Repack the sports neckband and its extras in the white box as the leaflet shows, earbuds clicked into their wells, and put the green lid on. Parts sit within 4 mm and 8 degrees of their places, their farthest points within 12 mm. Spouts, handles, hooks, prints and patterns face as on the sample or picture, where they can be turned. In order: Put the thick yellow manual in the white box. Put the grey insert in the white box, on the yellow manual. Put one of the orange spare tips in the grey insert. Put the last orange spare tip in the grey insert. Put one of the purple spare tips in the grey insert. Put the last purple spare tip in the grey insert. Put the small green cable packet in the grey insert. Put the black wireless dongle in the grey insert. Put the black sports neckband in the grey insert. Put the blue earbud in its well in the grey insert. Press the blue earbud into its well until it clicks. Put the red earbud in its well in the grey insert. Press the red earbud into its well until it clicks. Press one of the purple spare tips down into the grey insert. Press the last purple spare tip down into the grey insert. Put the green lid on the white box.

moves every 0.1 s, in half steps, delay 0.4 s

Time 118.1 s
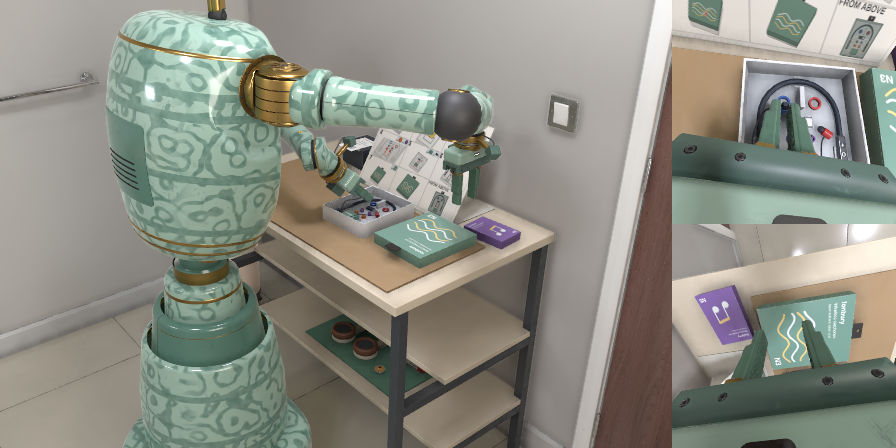C527 R572676622500600500425500434043e553603556 L521700675561571536551500414010e447644714

L506504504501500497500
L505502502
L505504502
L503506501
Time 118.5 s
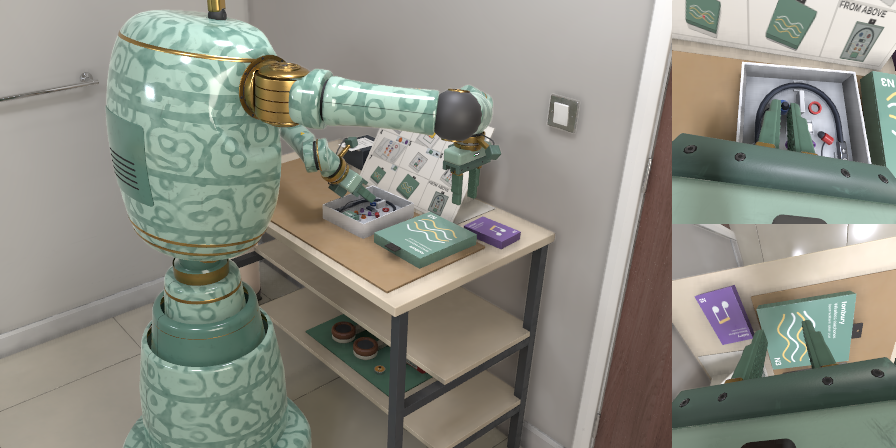C527 R572676622500600500425500434043e553603556 L523701676562570537551500414010e448643713

L500508500
L498508501
L498506501
L500498500
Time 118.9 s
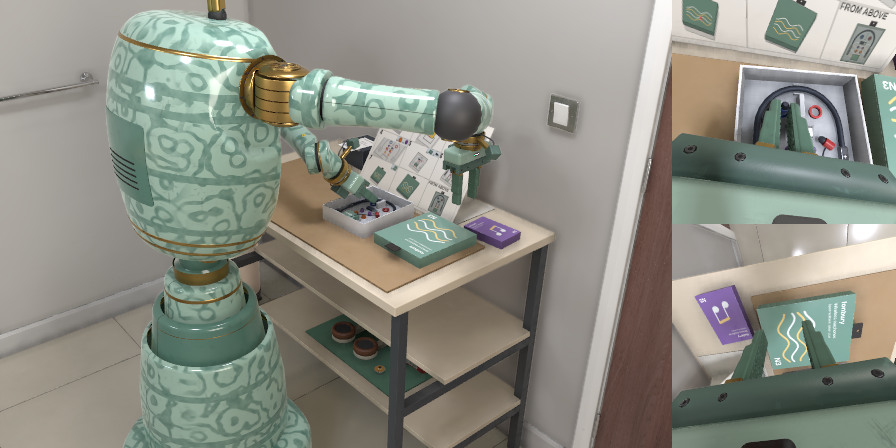C527 R572676622500600500425500434043e553603556 L524702677562569537551500414010e448643713

hold
hold
hold
hold
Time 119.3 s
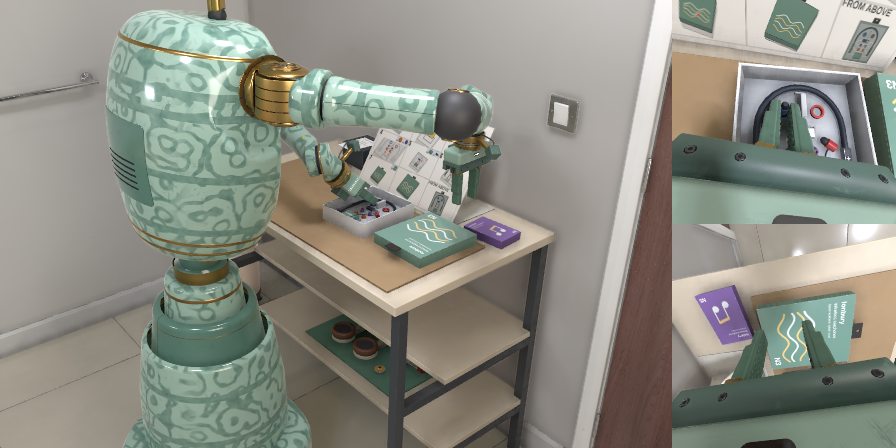C527 R572676622500600500425500434043e553603556 L524703677563569537551500414010e448644713

L498500501
hold
hold
L497498499500500500509
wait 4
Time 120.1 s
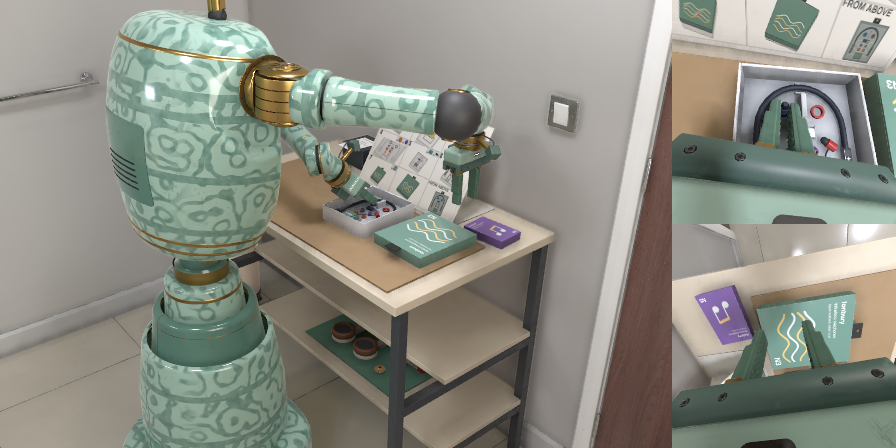C527 R572676622500600500425500434043e553603556 L524703677563569537551500414010e448644713

L500496500
L500490500500500500497
L500482500496500506500
L499476498491500516496
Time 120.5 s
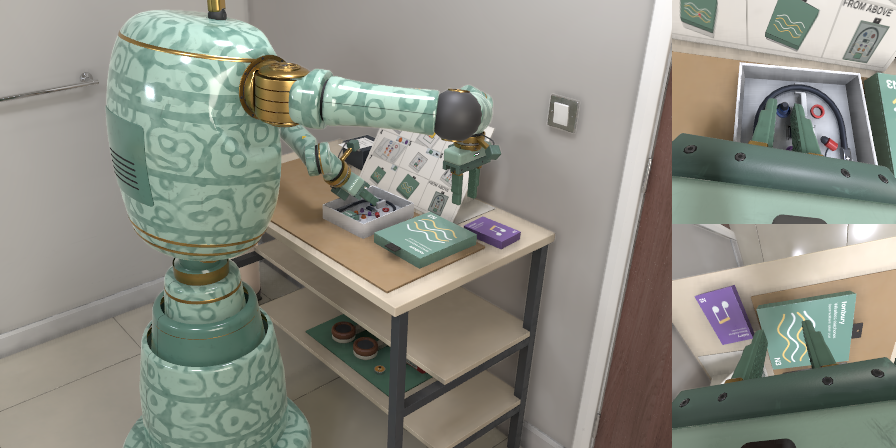C527 R572676622500600500425500434043e553603556 L524703677562569537551500414019e448644713

L497480499481500536500
L496484499469498556500
L495490498460498567500
L495494498458500568497
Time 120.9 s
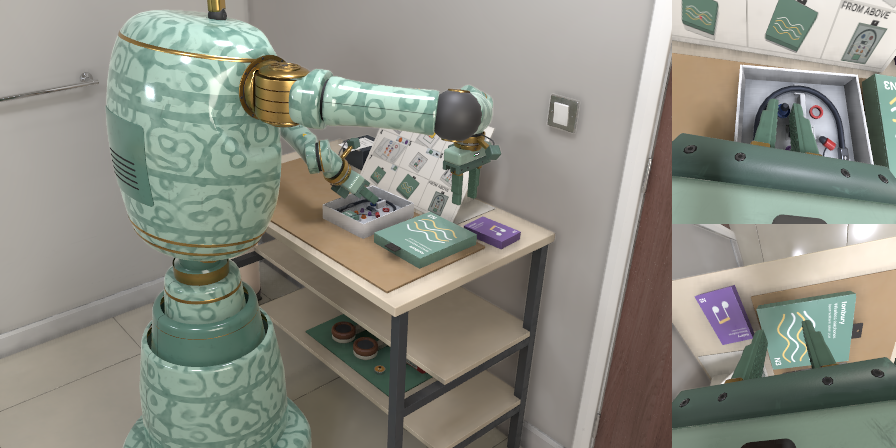C527 R572676622500600500425500434043e553603556 L524700677560572535551499414012e449642714

L496496495464500555500
L496496495475500538497
L497498497486500520500
hold
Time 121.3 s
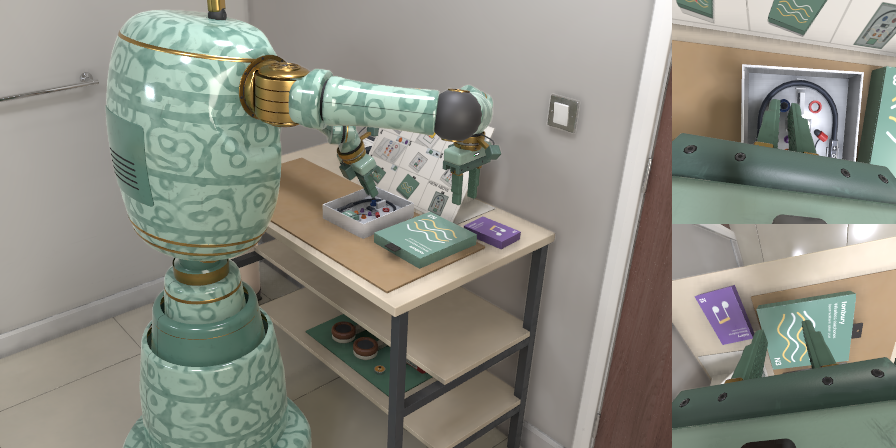C527 R572676622500600500425500434043e553603556 L523698677524596516552501414007e455633714

hold
hold
L501500502
L503502503
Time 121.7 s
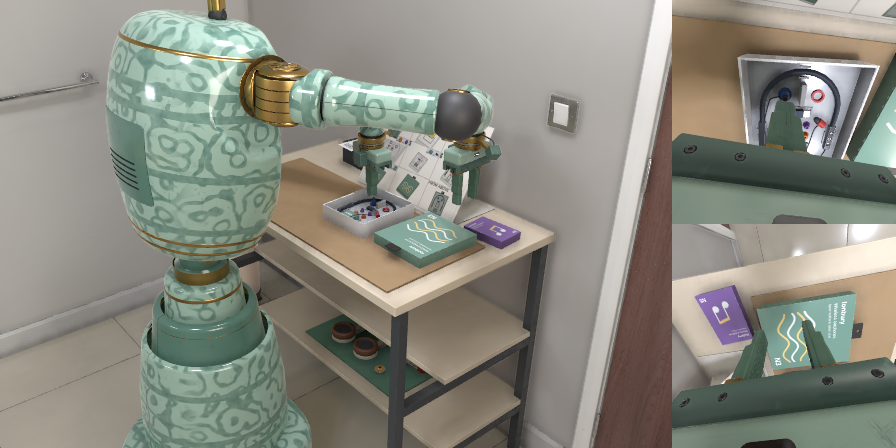C527 R572676622500600500425500434043e553603556 L523697676501600500551500414000e459631711

L506506504
L506508504
L504508501
L502508499
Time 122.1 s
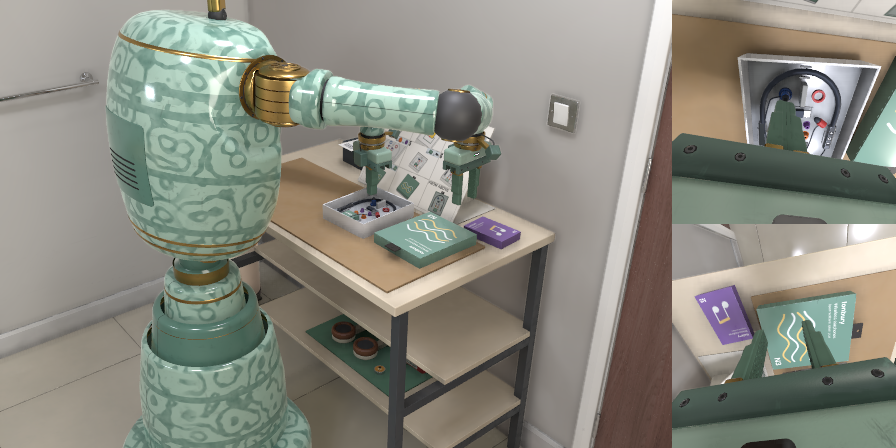C527 R572676622500600500425500434043e553603556 L523698676501600500551500414000e459631711

L499510498
L497510499
L497510499
L498510501
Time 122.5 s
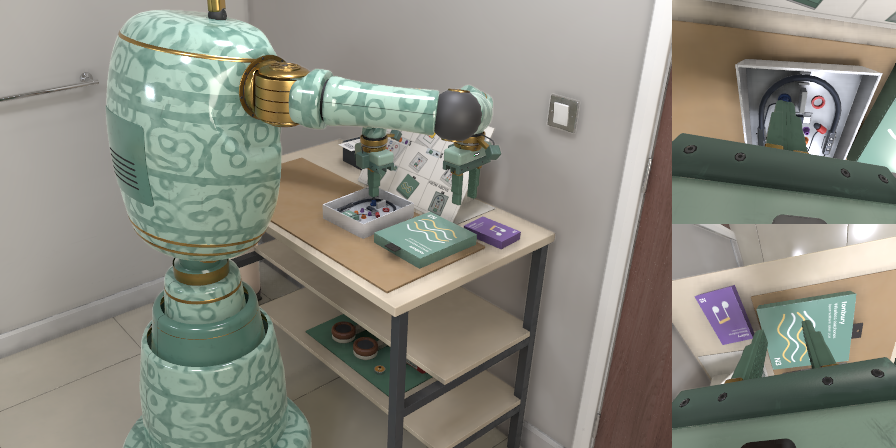C527 R572676622500600500425500434043e553603556 L524700677501600500551500414000e460632709

L498510501501500502500
L498512501
hold
hold
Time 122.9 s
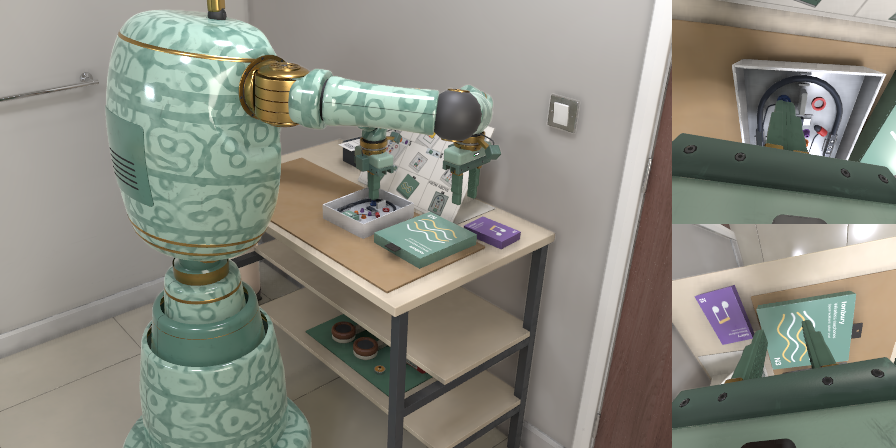C527 R572676622500600500425500434043e553603556 L524701677501600500551499414000e459633709

L498506501
L498498501
L498494501
L497488499500498500500
L499482496500494500500
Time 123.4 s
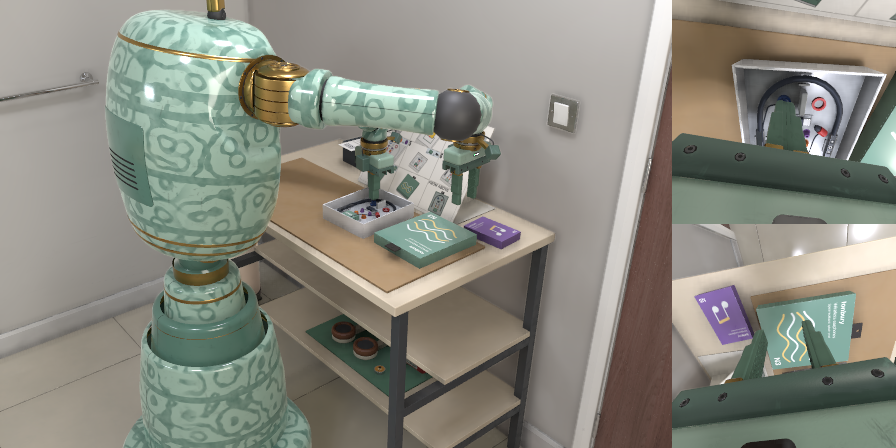C527 R572676622500600500425500434043e553603556 L524701677500600500551500414000e460633708

L499480492500486500500
L500488483500470500500
L501496472500452500500
L501500461500434500500
